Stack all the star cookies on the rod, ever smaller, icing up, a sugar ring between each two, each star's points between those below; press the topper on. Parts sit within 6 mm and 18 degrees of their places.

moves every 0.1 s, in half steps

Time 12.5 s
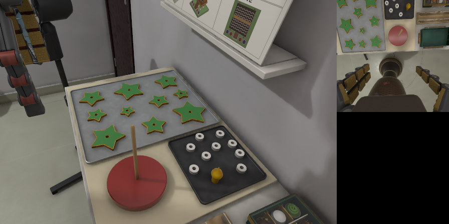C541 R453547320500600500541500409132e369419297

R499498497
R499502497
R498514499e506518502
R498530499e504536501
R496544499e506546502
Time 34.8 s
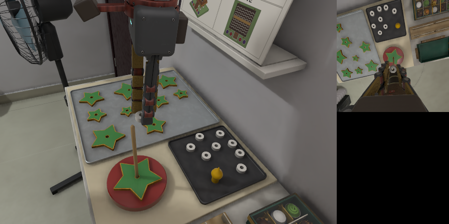C541 R493562325493600498522500403021e402452304

hold
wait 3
R489498496
R480500492
R476504490
R480508492
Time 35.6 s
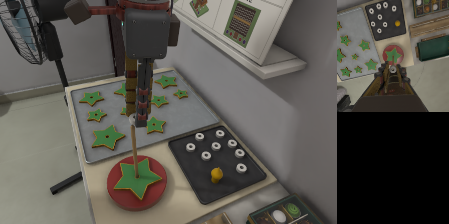C541 R490563324494600499522500403021e400451303

R489512496
R496518499
R498524499
R498534499
R498550499499500502500
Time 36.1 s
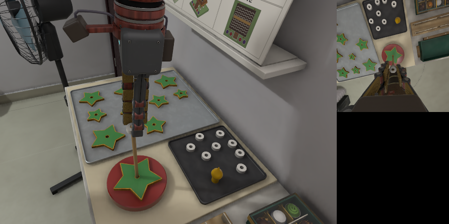C541 R488569324493600498522500403021e402452304

R498566499499500504500
R500578500498500510500
R501584498498500514500
R501588498497500512500
R500584500499500508500
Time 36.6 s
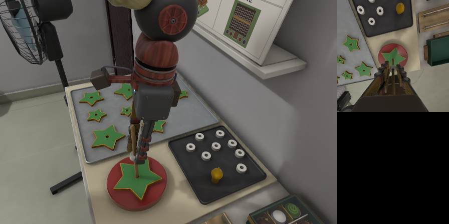C541 R489591324483599496522500403022e415463307

R498570499499500504500
R496554499500500500510
R496536499
R496520499
R498508499
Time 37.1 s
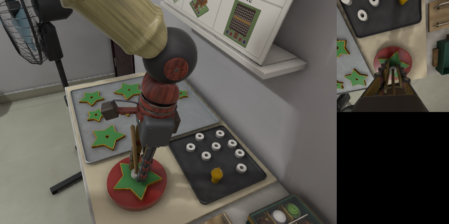C541 R489605324481598496522500403022e422470308

hold
hold
hold
hold
hold
R500484500
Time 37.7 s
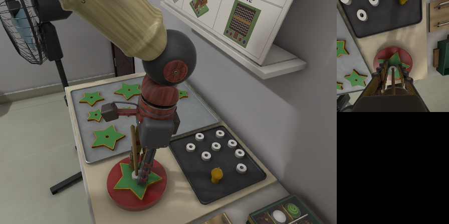C541 R489606324482598496522500403032e422471308

R507472503
R533468509
R553476519500498500540
R544486539500496500540
R521494560500494500540
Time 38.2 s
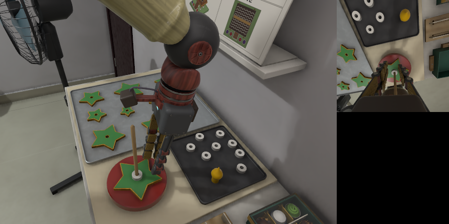C541 R498600328481598496524500403032e425473311

R491496581501490498540
R469500593501488496540
R460504600501488496540
R460506600501488498540
R463506597501486498540
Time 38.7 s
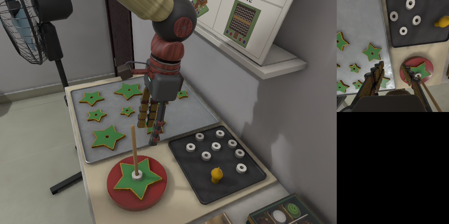C541 R492601354484598494534500406061e422474323

R465506598503486499535
R465506598503488499500
R466504596503488499500
R464504595503488499500
R464504595503488499500
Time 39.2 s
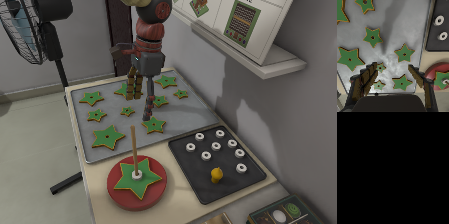C541 R482604381486599492545500411096e418478337

R463506597503486499500
R465504598503486499500
R464504593503488499500
R467504588503488499500
R472504570503490499500
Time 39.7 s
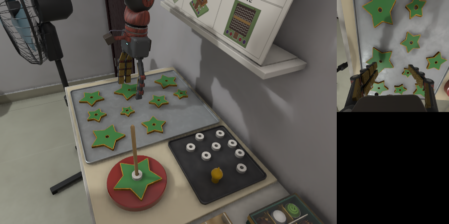C541 R473606407488599491556500417096e414484352

R480502550503494499500
R488496530503496499500
R492496514
R498496506
R499496502
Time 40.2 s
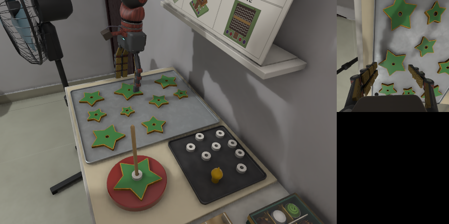C541 R470607416489599492559500419096e412487356

hold
hold
hold
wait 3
R500496496
hold
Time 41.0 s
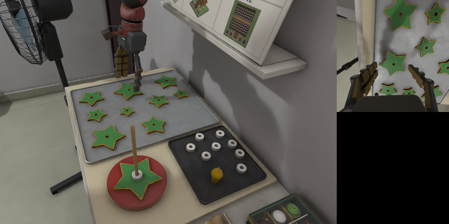C541 R470607416489599492559500419096e412487356

hold
hold
R498502499
R498508499
R498518499
R498522499500500500484
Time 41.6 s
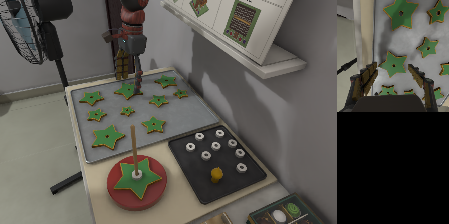C541 R470610416489599492558500419096e413488357

R496520499
R496514499
hold
hold
hold
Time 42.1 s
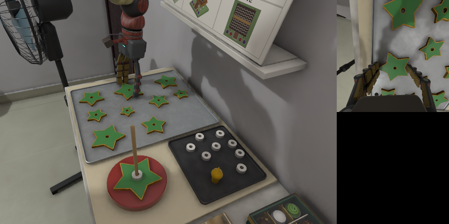C541 R470613417489599492559500419084e413490358

hold
hold
hold
R500482496
R502464490
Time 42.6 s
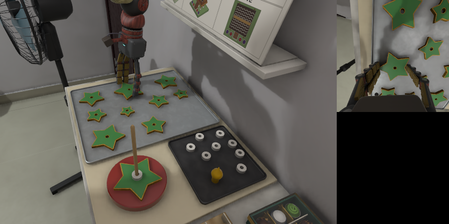C541 R470611416489599492559500419083e413489357

R510446465500504500500
R517440436500508500500
R523436416502510501500
R524440408500510500500
R525442406497510501500
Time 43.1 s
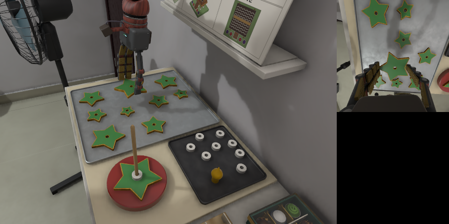C541 R475596398489599494552501415083e412477345

R526442409497510501500
R527442407499510502500
R526442405500510500500
R527440405498512499500
R527440407498512499500
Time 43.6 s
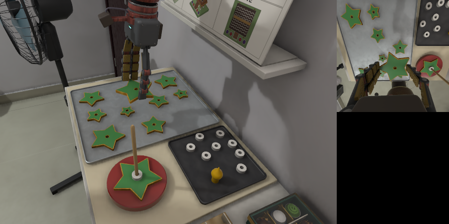C541 R483581373488599495543501410083e410466330

R527440407497510501500
R527442407497510501500
R525442406497510501500
R526442405498510499500
R527446405500510500500
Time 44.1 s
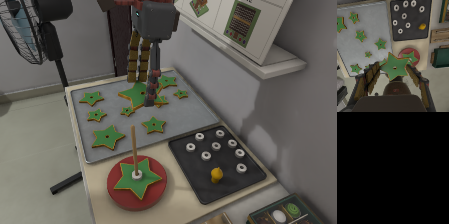C541 R490566348487599496534500406083e408458316

R527454407500510500500
R521474420498510499500
R516492440498508499500
R509502463
R504502480498502499500
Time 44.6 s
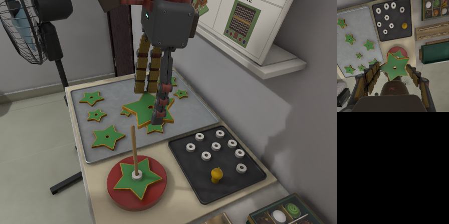C541 R495562332487599497528501404083e408457308

R500500489
hold
R499496497
hold
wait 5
R496498500
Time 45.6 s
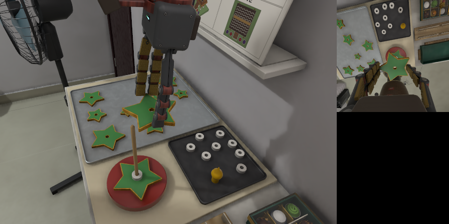C541 R495562331487599496528500404083e409457308

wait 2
R498496499
hold
R496496499
R490498494
R482498486
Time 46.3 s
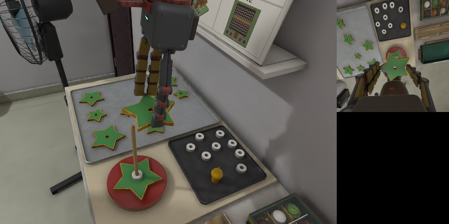C541 R494563331487599496528500404083e408456308

R468498477502500501500
R462498472501498503500
R467502474
R479506483
R490512492
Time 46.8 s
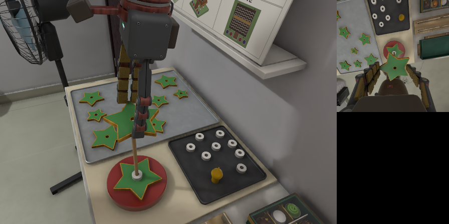C541 R487564325486599497528501404083e403453305

R497516497
R498522499
R496528499
R496546499
R498562499499500502500
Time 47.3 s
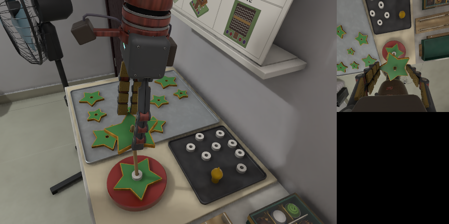C541 R487570325486599496528501404083e405455305

R500576500498500506500
R500582500498500510500
R500584500498500510500
R499582497497500507500
R498568499499500504500
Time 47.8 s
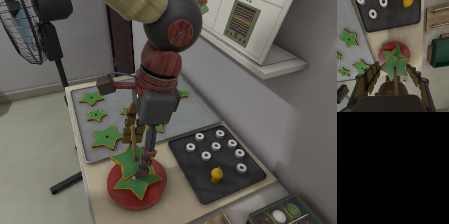C541 R487595325477597494528501404083e419467309

R498552499500500500513
R496532499
R496520499
R498508499
hold
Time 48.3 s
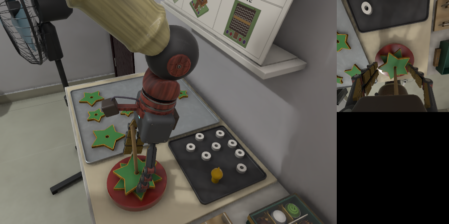C541 R487604325477597494528501404096e422472310

Re515502506
hold
hold
hold
R500484500
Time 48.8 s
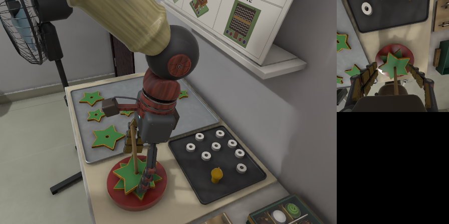C541 R487604325477597494528501404096e423471310

R506472500
R529470508
R552476516501500498460
R563488530503498493460
R565496537505498483460
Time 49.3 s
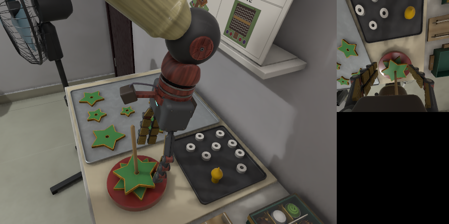C541 R497599329479598495529501404096e426473311

R554504541509498473500
R544510546511498468500
R540512546511498463500
R540514546511498463460
R540514544512498466460
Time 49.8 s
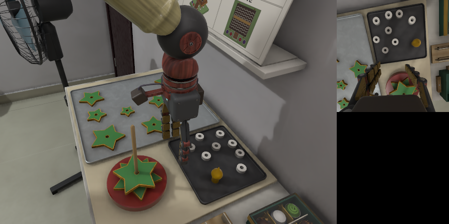C541 R511602341507600502530500405073e423473314

R535514542510498470460
R528508533508498475468
R517504522506498481500
R510500513505498487500
R504498506
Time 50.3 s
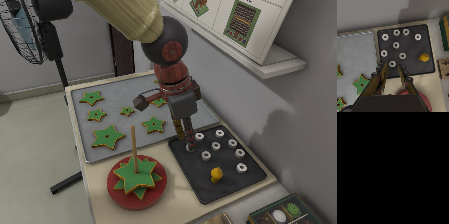C541 R518605349526596509532500405032e421473316

R502498501501500496500
hold
R498498499
hold
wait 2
R501502498
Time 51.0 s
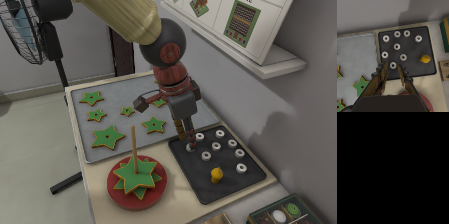C541 R518606350528596509532500405032e421473316

R504508500
R506518500
R507522503500500500486
R504520501
R504510500
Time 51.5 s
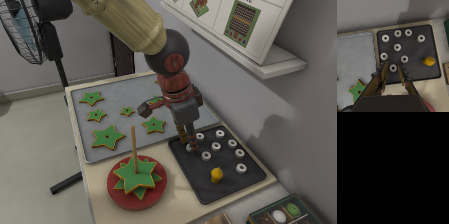C541 R520611350527596509532500405032e424477318

R501502498
hold
hold
R498498499
hold
hold
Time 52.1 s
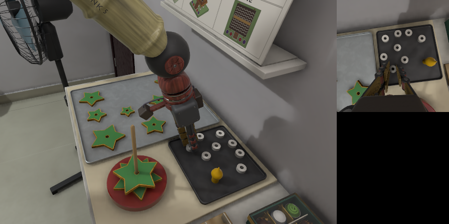C541 R520611350527596509532500405020e425477318

R494484498
R488466493
R477438482501502498500
R464416472
R458406466500504500500
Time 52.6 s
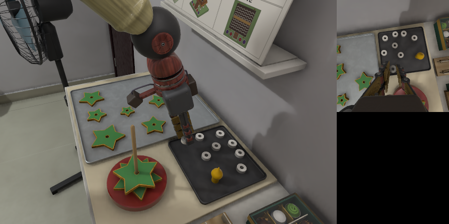C541 R515598346529595509531500405020e417468314

R455406462499506502500
R456406461499506502500
R456406459499506502500
R456406459499506502500
R454408460499506502500
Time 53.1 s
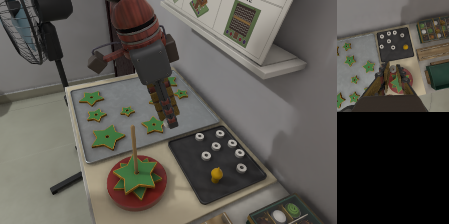C541 R503573336529595508526500403020e399453306

R450412458499506502500
R449424456
R453452457499504502500
R459482464
R472500474
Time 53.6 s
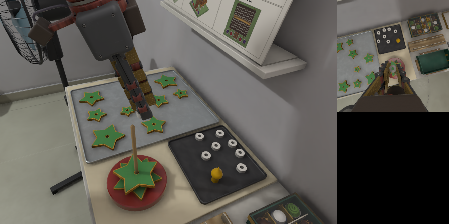C541 R491561326529595507523500403020e382444300

R484502485
R492500493
R493498495
hold
hold
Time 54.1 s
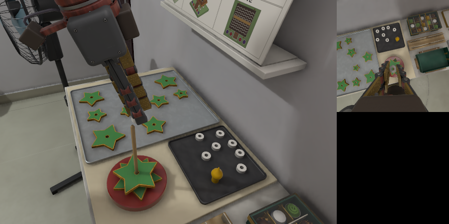C541 R489561324528596506523500403020e380444299

hold
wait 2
R491498496
R484502491
R484506491
R490508494
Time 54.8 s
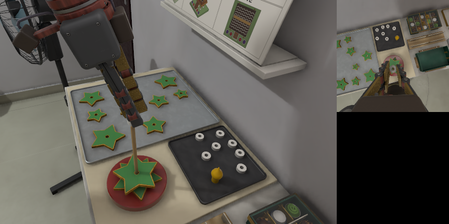C541 R488562324528596506523500403020e379443298

R494512498
R498516499
R498524499
R497530497
R497546497
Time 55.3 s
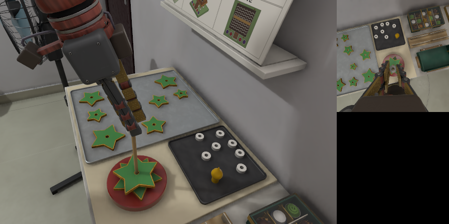C541 R487568323528596506523500403020e381445299

R498560499501502498500
R498574499501502496500
R496578499502500494500
R494576498502500494500
R496572499500500494500
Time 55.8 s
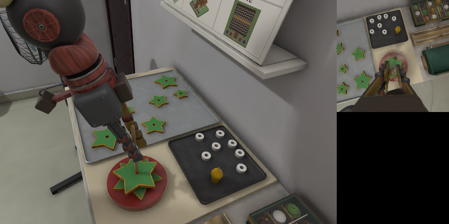C541 R487586323530595507522500402020e390451301

R497560497
R496548499501500498512
R498530499
R498516499
R498506499
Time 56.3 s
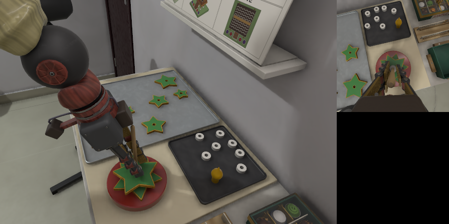C541 R486600323533594507522500402020e397455303

hold
hold
hold
hold
hold
R495484496
